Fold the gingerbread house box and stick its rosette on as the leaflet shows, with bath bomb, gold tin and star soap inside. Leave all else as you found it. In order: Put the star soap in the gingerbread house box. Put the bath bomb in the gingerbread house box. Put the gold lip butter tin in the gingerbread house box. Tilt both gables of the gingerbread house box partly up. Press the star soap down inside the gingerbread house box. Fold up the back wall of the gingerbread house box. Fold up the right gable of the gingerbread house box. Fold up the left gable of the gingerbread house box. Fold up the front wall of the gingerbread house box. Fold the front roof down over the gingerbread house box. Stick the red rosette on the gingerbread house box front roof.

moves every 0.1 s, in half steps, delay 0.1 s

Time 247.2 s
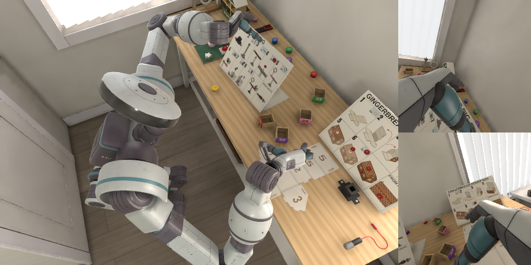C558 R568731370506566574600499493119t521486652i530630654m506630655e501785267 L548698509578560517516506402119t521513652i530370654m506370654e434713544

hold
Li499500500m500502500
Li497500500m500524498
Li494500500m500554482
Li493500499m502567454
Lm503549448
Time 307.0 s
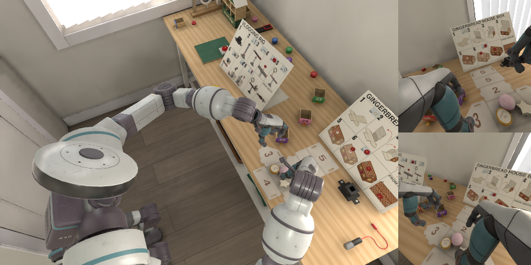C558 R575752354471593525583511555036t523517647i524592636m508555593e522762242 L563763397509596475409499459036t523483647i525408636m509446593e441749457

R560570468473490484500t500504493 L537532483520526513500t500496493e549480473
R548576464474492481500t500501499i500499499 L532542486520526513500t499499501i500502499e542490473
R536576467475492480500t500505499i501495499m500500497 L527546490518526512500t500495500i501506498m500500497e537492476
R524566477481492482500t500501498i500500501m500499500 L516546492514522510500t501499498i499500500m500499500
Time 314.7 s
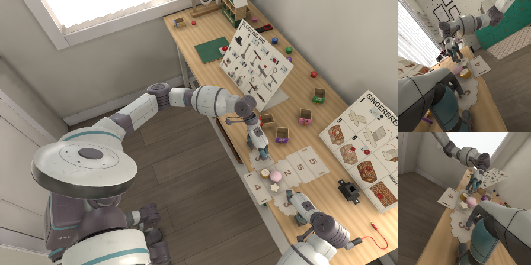C558 R578787324497599511475488596029t525523634i525591635m508554593e512766220 L547786393506599490448512585028t524476634i525409635m509446593e430753461

R498486504t500502499 L501486494t500498499
R498476504 L501476494
R497472507t499503498 L503470493t500497498
R497468509 L503466491
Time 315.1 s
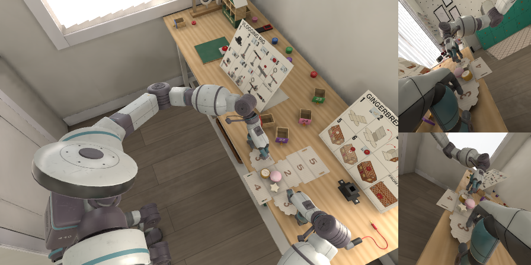C558 R578783324497599512475488596029t525524635i525591635m508554593e513765220 L547782393506599489448512585029t524476635i525409635m509446593e430752461

R494466513t499504498 L506466487e514482503
R494464516t500504498e512484504 L506466484t501497498
R493466519 L507466481t500496498
R491466523t500504498 L509464477
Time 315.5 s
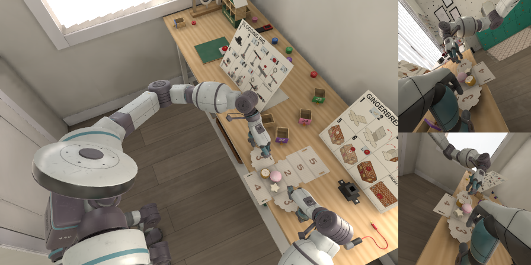C558 R577776326497599511476488596028t524524634i525591635m508554593e515762221 L547775391506599490448512585028t524476634i525409635m509446593e432748462

R489468527 L511468473t500497498
R488470529 L514470470
R487472532 L515472469
R486474538t501502500 L516472466t500498500
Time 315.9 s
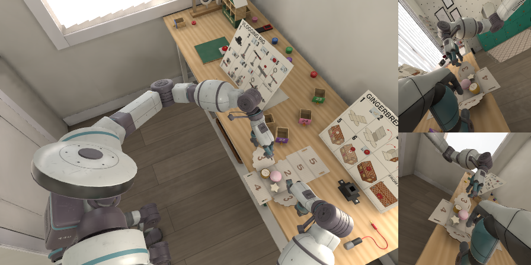C558 R575768330497599511475488596026t524526632i525591635m508554593e517759223 L549767387506599490448512585026t524473631i525409635m509446593e437746461

R486476538 L516476466t500499501
R490488525 L511486476
L505498490t500501502
Rt500500502
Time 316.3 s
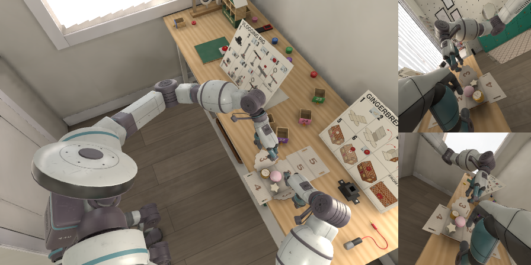C558 R573763335497599511475488596025t524527631i525591635m508554593e520758227 L551762381506599490448512585024t524472632i525409635m509446593e442744458

Rt500499502 Lt500502502
hold
R503506501t501497502i500502500 L501506502
R506506491t501492509i498505506 L496506512t500502501
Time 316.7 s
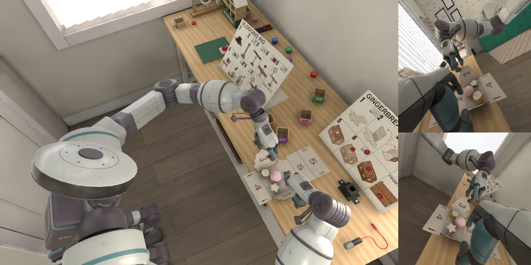C558 R573763335497599511475488596025t524527632i525591635m508554593e520758227 L551762381506599490448512585026t524474633i525409635m509446593e442744458

R510502479t499486515i497508511 L491502523
R512492471t496486517i497509516 L486490530
R511478469503504501500t496491512i498510513 L489480531500498500500t500499500
R506478480508514505500t500494506i500506507 L498482525496492501500
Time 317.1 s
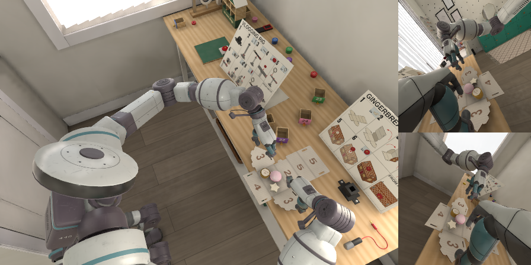C558 R574763332497599512475488596043t523514647i522601647m508554593e519758225 L550762385506599489448512585028t524475634i525409635m509446593e439744460

R499486491514524507500t501492502i501509503 L508490516491484501500
R493492497518530510500t501491501i501510501 L513498513489482502500e487500509
R487492499518532510500t500492500i500508500 L513496513489482502500
R483492499518532510500t499496500 L512494514490480499500
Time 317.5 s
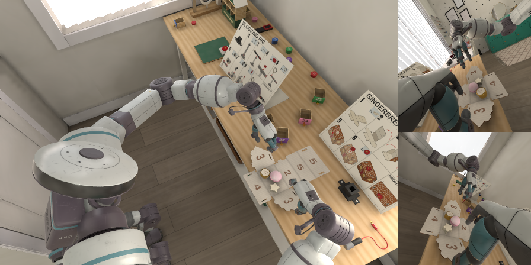C558 R574759329494597523494477597062t522502654i522614655m508554593e515760219 L551759390507599484439517578027t524474634i525409635m509446593e436743462

R479492501518532510500e462522456 L510494512490480499500
R476496504518532510500 L512496514488482500500
R476496504518532510500 L513494513488482500500
R474500505518530510500 L513496513489480502500
